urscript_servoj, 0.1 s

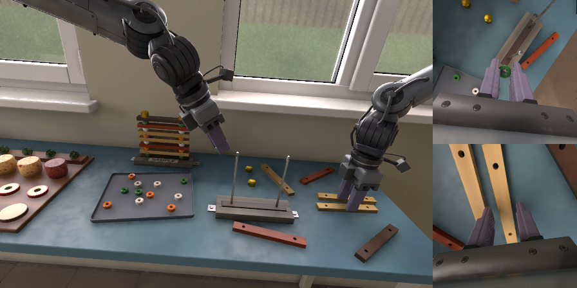R joints 61 46 -119 99 -42 -26 44, 314 -263 32, 0 0 -100, -100 -5 0, 36. L joints 51 58 -98 131 -33 -36 -111, 282 104 194, 19 -45 -87, -90 -42 2, 20. Torso joints 556. Base. Camera -188 110 429, 89 0 -45, 4 -100 6
servoj([1.0732, 0.7998, -2.0809, 1.7290, -0.7316, -0.4588, 0.7692]) # right
rq_move(156) # right
servoj([0.8923, 1.0132, -1.7069, 2.2917, -0.5773, -0.6214, -1.9390]) # left
rq_move(201) # left
set_torso([0.556])
set_base([0.000, 0.000, 0.0000])

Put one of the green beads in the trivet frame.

servoj([0.8983, 0.9555, -1.6993, 2.3304, -0.6317, -0.6885, -1.8533]) # left
rq_move(255) # left
